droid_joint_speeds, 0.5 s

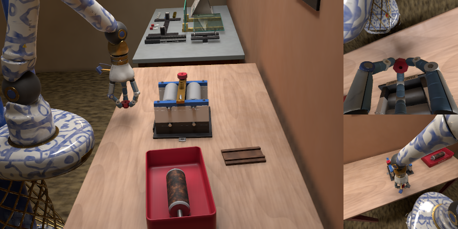R joints -9 11 46 131 -12 42 5, 260 257 68, 1 0 -100, 51 86 1, 28, tips 0 -23 146, 18 11 146, -19 10 146. Torso joints 467. Base. Camera 934 -811 627, -38 81 -44, 92 39 -6

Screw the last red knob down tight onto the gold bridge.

[0.43, -0.02, 0.12, -0.47, 0.07, 0.49, -2.00, 0.91, 0.000, 0.000, 0.000, 0.000, 0.000, 0.000, 0.000, 0.000, 0.000, 0.000, 0.000, 0.000, 0.000]
